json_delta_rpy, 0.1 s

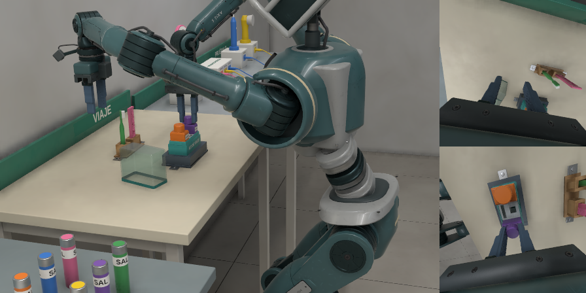R 378 4 106, 0 0 -100, 99 11 0, 24. L 539 197 178, -1 0 -100, 10 -100 0, 46. Base. Camera -419 1525 617, 40 -86 -33, -91 -41 -3

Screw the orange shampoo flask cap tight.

{"right": {"grip": 0.18}}
